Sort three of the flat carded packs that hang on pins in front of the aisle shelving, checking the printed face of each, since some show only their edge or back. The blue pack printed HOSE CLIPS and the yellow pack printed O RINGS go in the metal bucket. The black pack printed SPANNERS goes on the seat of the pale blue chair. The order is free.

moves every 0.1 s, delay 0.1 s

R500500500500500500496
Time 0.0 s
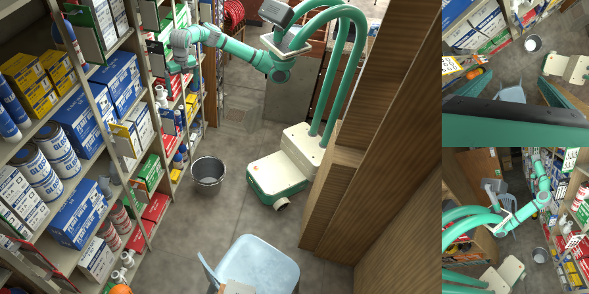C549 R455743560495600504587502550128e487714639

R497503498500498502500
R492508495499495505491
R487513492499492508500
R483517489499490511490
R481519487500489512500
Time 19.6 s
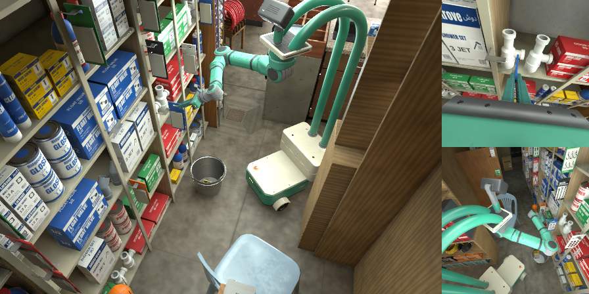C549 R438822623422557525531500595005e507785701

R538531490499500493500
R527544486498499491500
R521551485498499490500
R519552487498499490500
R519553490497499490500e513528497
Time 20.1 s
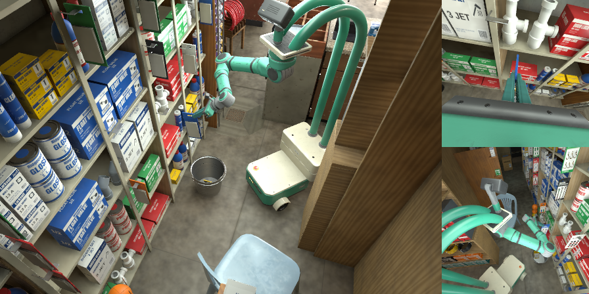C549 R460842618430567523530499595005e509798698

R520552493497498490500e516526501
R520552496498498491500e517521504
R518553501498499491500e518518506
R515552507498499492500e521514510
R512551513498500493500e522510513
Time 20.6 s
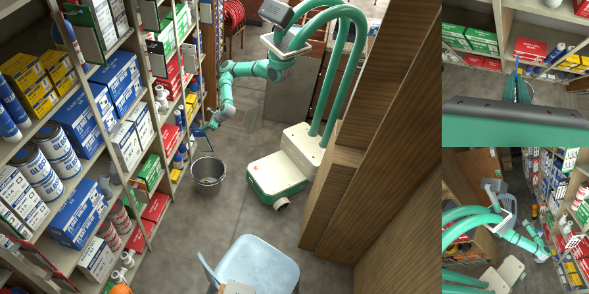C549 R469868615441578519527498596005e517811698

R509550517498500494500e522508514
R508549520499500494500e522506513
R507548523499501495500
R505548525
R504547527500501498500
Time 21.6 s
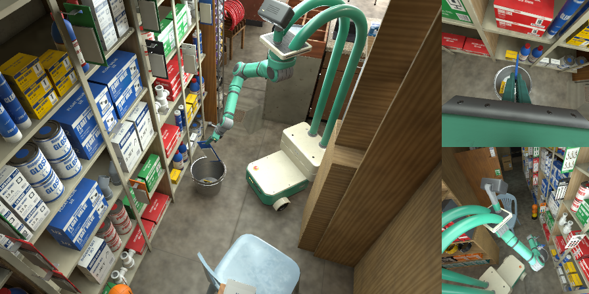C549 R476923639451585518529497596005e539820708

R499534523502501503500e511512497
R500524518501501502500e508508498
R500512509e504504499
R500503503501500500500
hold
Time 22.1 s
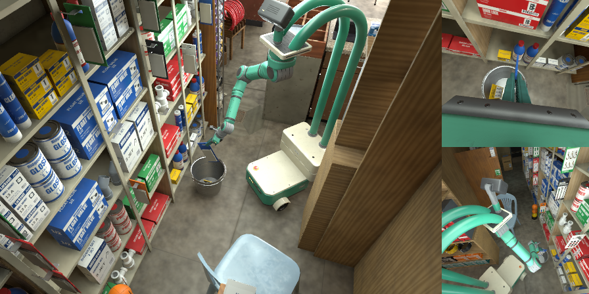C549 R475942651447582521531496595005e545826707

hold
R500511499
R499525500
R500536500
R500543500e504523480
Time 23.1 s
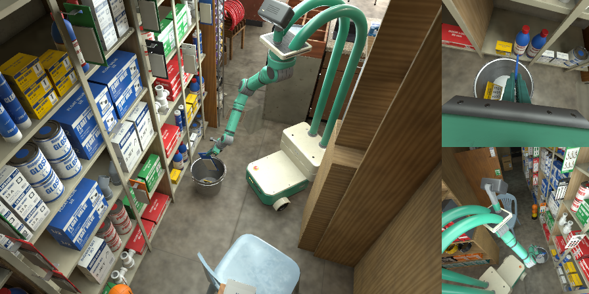C549 R474974652447582522531495595005e549844690

R499546500e513529460
R500543500e511526457
R501539500e502521457
R500534500
R500529500
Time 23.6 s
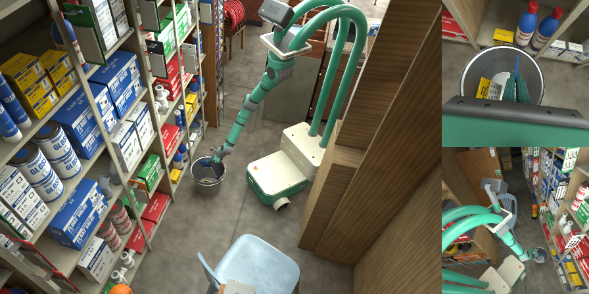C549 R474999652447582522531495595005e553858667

R500522500
R498516500
R499513500500500500540
R502508500500500500540
R502503500500500500526
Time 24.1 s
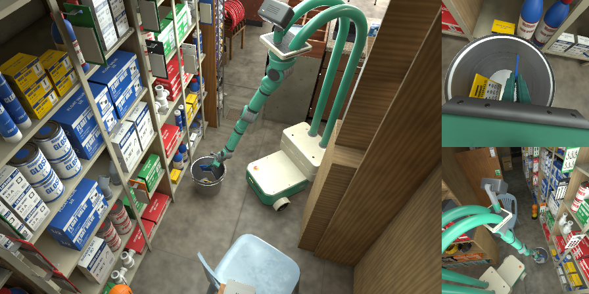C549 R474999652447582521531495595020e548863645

hold
hold
hold
hold
hold
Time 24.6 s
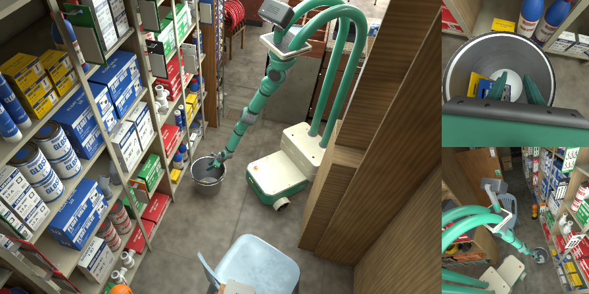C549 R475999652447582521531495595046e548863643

hold
hold
hold
R500495499
R501489499
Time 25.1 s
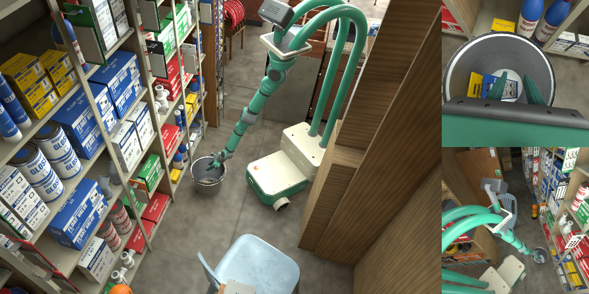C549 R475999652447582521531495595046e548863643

R502487500
R502488499e514499524
R502488499
R502480497
R503468497
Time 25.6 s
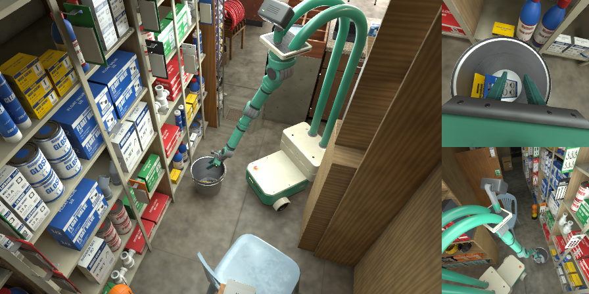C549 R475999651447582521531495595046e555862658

R505461497
R504455495
R502450493
R497448492e502480535
R492448491500499500503e499482528
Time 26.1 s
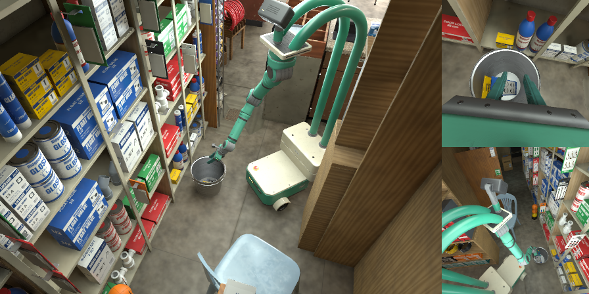C549 R478983649447582521531495595046e560853682

R487449490e494482523
R483450489500498501500e489483519
R482449487e488484516
R483449488500498500500e488484514
R484449488500498500500e487484514
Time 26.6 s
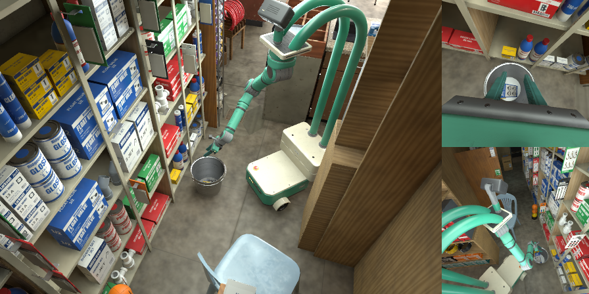C549 R472954643447582520529495596049e558844695

R485448489500498501503e487483513
R486448489500498501500e487484512
R486448489500498500500e486484510
R487448489500498500500e486484509
R489448490499498501503e486483509
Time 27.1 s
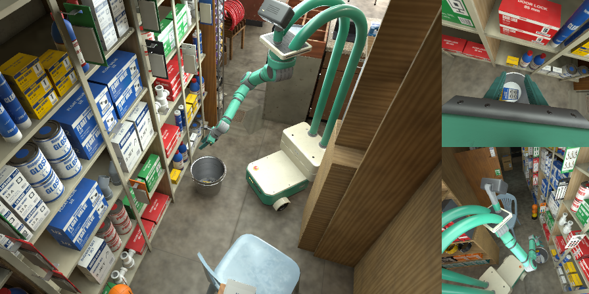C549 R465929638446582518525495597052e551834702

R490448490499498501500e486483508
R491447490500498500500e485484506
R491447490500498500500e484484505
R492448490500498501500e484483505
R493448492500497501500e484482505
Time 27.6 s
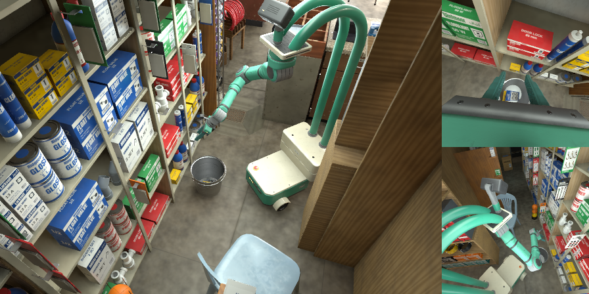C549 R460899632445582515521496598055e543825706

R494448492499497500504e483482504
R494447492499498500500e482481503
R494447492500498501500e481481501
R495447492500498501500e481480501
R496447493500497501500e481478501
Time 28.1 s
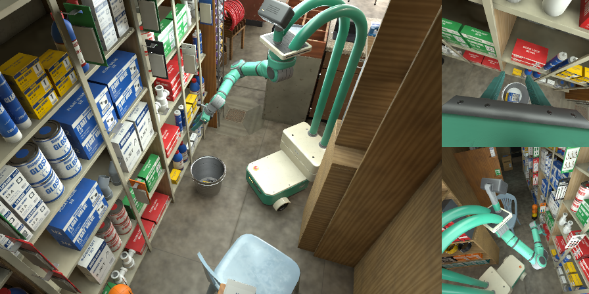C549 R456867627444582511516498599059e533815708

R496447494500497501500
R496447494499498502503
R497447495499498502500
R498447495500497502504
R497446496500497502500e482453505
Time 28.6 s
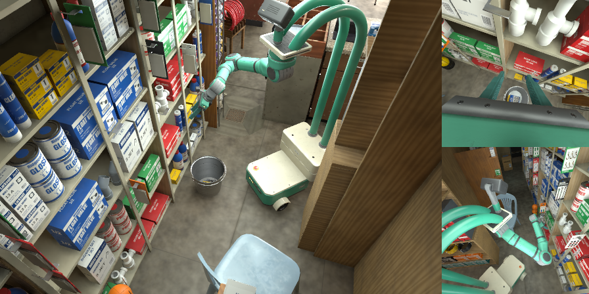C549 R455840624441581508511499599062e523801709

R497446497500497502500e484445507
R497446498500497503500e490439508
R497446498499497503500e495445507
R497446499499497503500
R497446500500497504500
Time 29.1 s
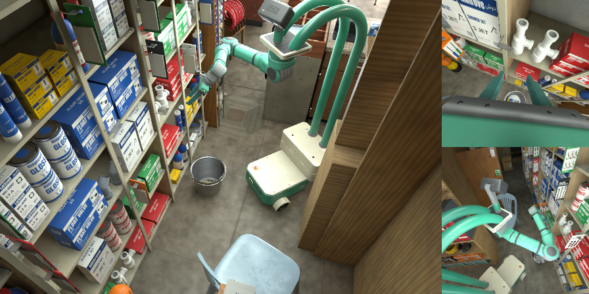C549 R453807622437578503505500600063e516772712

R497446501500498505500
R498446502499498505500
R498446503499497505500
R498446503500497505500
R499446504500497506500
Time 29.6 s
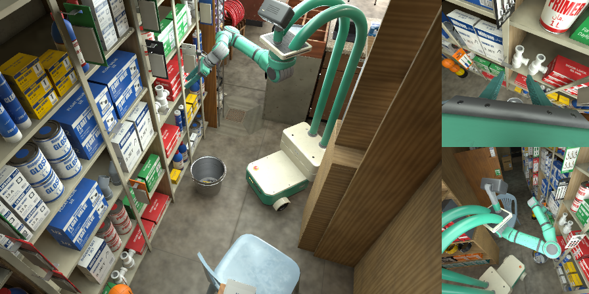C549 R452779623431573500500501600063e517756714

R500445504500497506500e510473504
R500445505500497506500
R501446504500497506500
R501446505499497507500
R502448504499497507500
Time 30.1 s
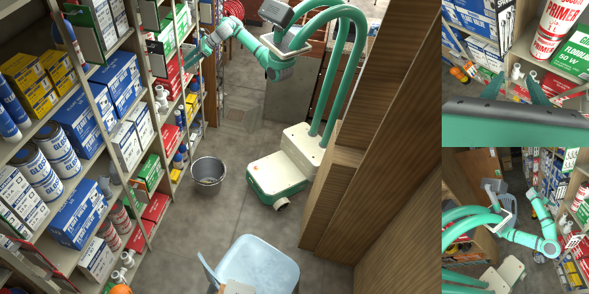C549 R452746625423564495494500600063e522741715

R502457504500498505500e508481500
R501469503500499504500
R500484502
R499495500
hold
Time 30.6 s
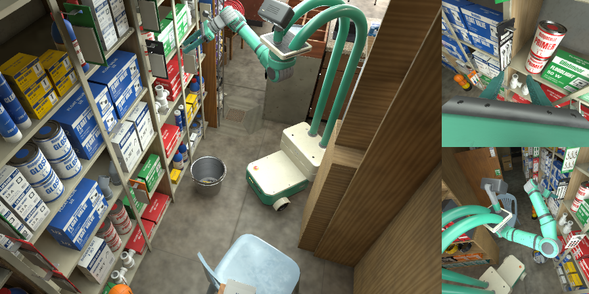C549 R453726627419557492490500600063e525734715

hold
R492502493500504500500
R483504485500509500500
R476506478500513500500
R472507476500515500500
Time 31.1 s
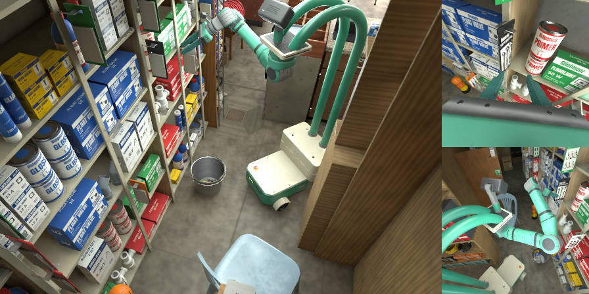C549 R449726624418557497497500600063e521730711

R468509474501516500500
R467510476501516500500e472475454
R468512482500513501500e478485463
R471513489500509501500
R474514495500505500500
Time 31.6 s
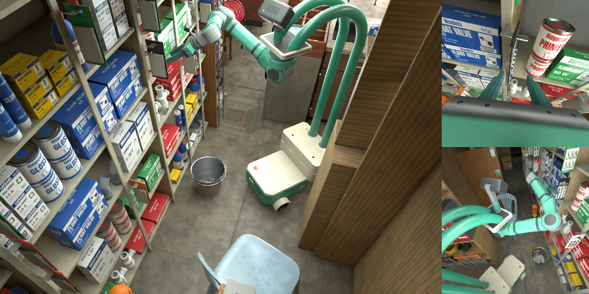C549 R432732611421557521525500597063e506716688

R476514499500503500500
R478514503499502500500
R482513504
R490507503500500501500
hold
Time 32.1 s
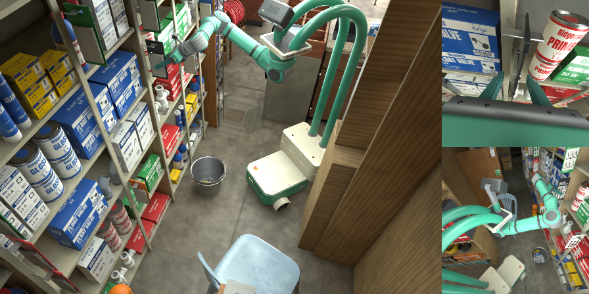C549 R419739611423558526532500595063e500720684

hold
R500500500500500500495
hold
R500500500500500500495
hold
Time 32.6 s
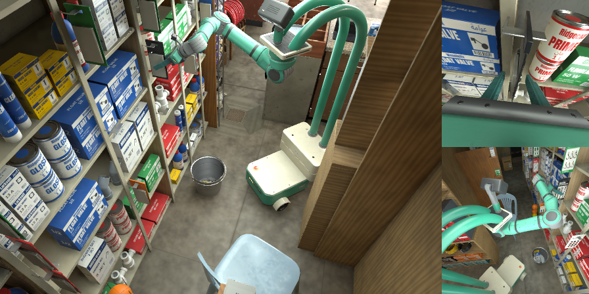C549 R419740611422557526531500595058e500721684

R500500500500500500495
hold
R500500500500500500495
hold
R500500500500500500495
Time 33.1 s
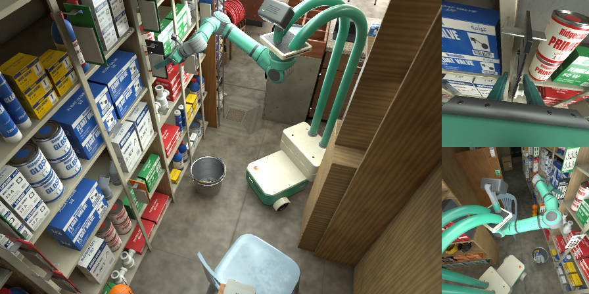C549 R419740612422557526531500595043e500721684

hold
R500500500500500500495
hold
R500499500500500500495
hold
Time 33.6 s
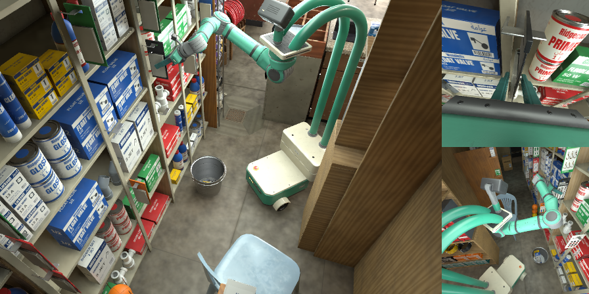C549 R419740612422557526531500595033e500721684

R500500500500500500495
hold
R500500500500500500495
hold
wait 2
R503499511500500500505
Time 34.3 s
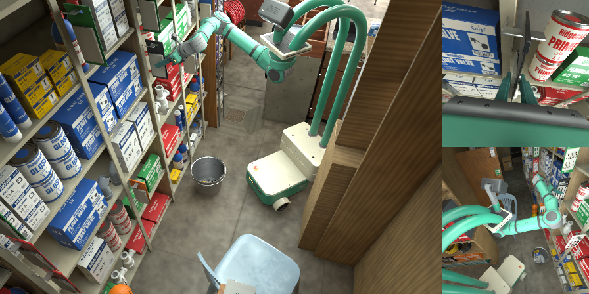C549 R419740612422557526531500595023e500721684

R508498523
R513498531
R519499531e522502528
R532500521e521498524
R545501507e516496515
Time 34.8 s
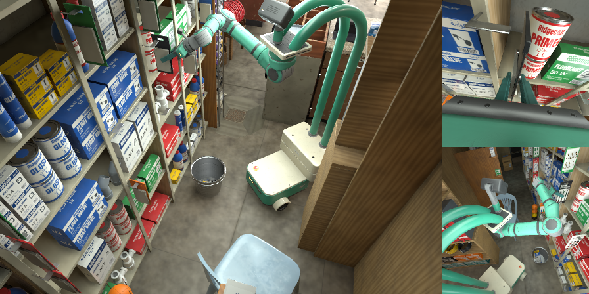C549 R426739625422557525531501595023e508723695

R549506495499500499500e508496506
R548512484497500497500e506486498
R539520472495500496500e501479488
R530526463494500496500e488488479
R523530457493500495500e476500472
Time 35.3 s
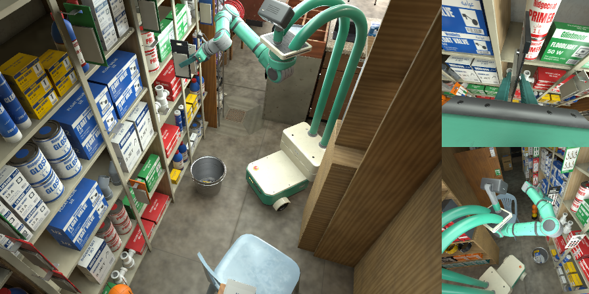C549 R450746617423560522531505595023e513717698

R519531455492500495500e471506469
R517531455492500495500e472509468
R517531455492499496500e473511467
R518532456492499496500e474512466
R518532457492500496500e476513465
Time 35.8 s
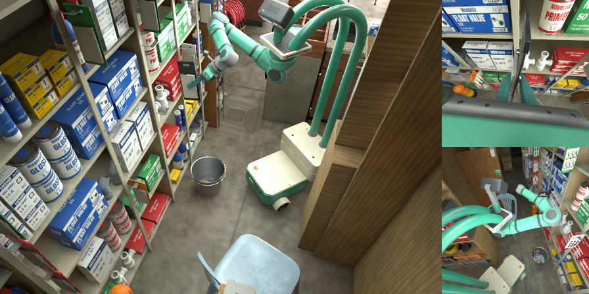C549 R460763592428569512531516593023e499720681

R519532457492500496500e479511464
R519532457492500496500e487497465
R519532458492500497500e488497465
R520532459492499497500e484510463
R520533459492499497500e483519462
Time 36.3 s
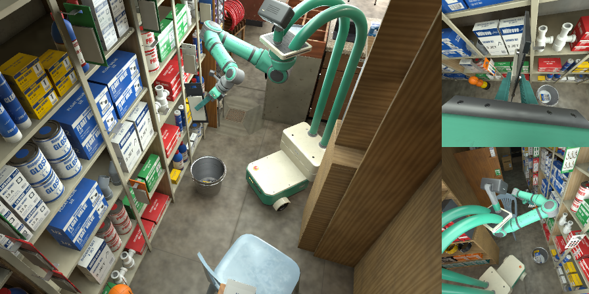C549 R470780571432573503533527590023e488722660

R521533460493500497500
R521533461493500497500
R521533461492500497500
R522534462492500498500e493513461
R522535463492500498500e498503460
